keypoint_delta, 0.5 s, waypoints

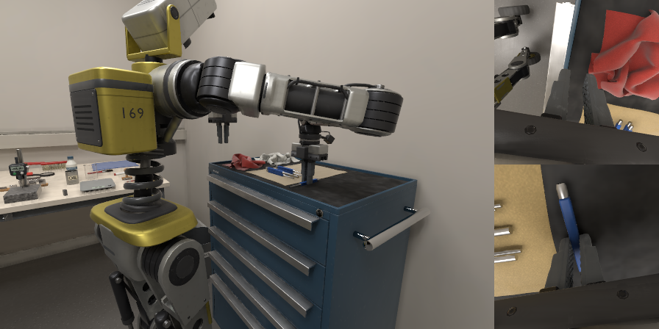R 201 204 754, 0 100 0, 62 0 -78, 10. L -100 97 983, 0 100 0, 83 0 56, 16. Base. Camera 614, 0 20 98, 100 0 0

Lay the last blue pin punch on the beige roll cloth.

R500468501505500493493500508 B500500500
